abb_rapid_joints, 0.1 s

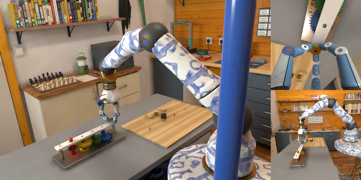R joints -32 42 -19 82 16 59 5, 551 192 92, 0 1 -100, 100 9 0, 21, tips 0 -19 146, 16 8 146, -16 10 146. Torso joints 506. Base. Camera -392 524 573, 85 -41 -33, -46 -89 -7
MoveAbsJ [-32.3,42.3,-18.6,81.5,15.7,59.1,4.6], vmax, fine, tool0;
g_MoveTo 21.4;
Set_thumb [0.0,-19.2,145.8];
Set_index [16.0,8.4,146.0];
Set_middle [-16.2,9.5,146.2];
Set_torso [505.9];
Set_base [0.0,0.0,0.0];

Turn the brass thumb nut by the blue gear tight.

MoveAbsJ [-36.1,43.3,-24.5,81.5,19.9,60.0,29.3], vmax, fine, tool0;
g_MoveTo 6.5;
Set_thumb [0.0,-10.3,141.9];
Set_index [3.0,3.1,139.3];
Set_middle [-5.6,2.4,140.1];
Set_base [0.1,-0.1,0.0];
